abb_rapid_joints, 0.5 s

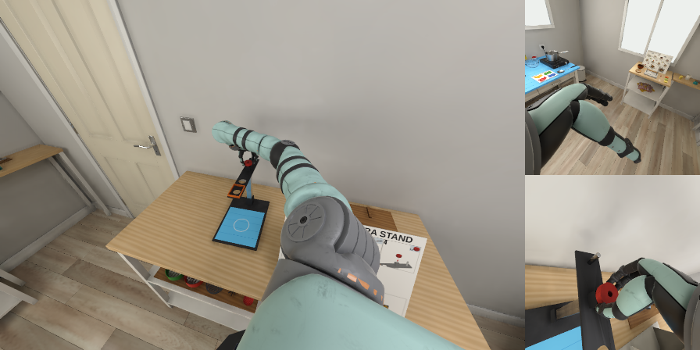R joints 50 69 -42 55 93 -131 158, 439 -639 278, 0 0 -100, -52 -86 0, 31, tips 12 18 105, 18 62 105, 3 61 106. L joints 10 144 11 121 -98 56 -57, 435 301 601, 64 -40 -65, -43 -89 13, 81, tips 13 10 103, 18 -89 104, 3 -89 105. Torso joints 429. Base. Head -60 37. Camera 39 -77 726, 39 -69 -60, -87 -50 0
T_ROB_R: MoveAbsJ [49.8,68.8,-41.6,54.8,92.5,-130.5,157.6], vmax, fine, tool0;
T_ROB_R: g_MoveTo 31.2;
T_ROB_R: Set_thumb [12.4,17.6,104.6];
T_ROB_R: Set_index [18.3,62.0,105.5];
T_ROB_R: Set_middle [2.8,60.7,105.6];
T_ROB_L: MoveAbsJ [10.2,143.6,10.7,121.3,-97.9,56.2,-57.4], vmax, fine, tool0;
T_ROB_L: g_MoveTo 80.6;
T_ROB_L: Set_thumb [12.7,10.3,103.3];
T_ROB_L: Set_index [17.8,-89.0,104.3];
T_ROB_L: Set_middle [3.4,-89.5,105.3];
Set_torso [429.0];
Set_base [0.0,0.0,0.0];
Set_head [-60.1,37.0];

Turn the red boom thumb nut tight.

T_ROB_R: MoveAbsJ [28.9,84.8,-33.4,80.1,77.5,-85.7,101.4], vmax, fine, tool0;
T_ROB_R: g_MoveTo 40.6;
T_ROB_R: Set_thumb [13.4,12.6,104.6];
T_ROB_R: Set_index [18.2,64.9,105.5];
T_ROB_R: Set_middle [2.8,64.4,105.5];
T_ROB_L: MoveAbsJ [9.5,143.7,10.8,121.2,-98.1,55.8,-57.0], vmax, fine, tool0;
Set_torso [430.5];
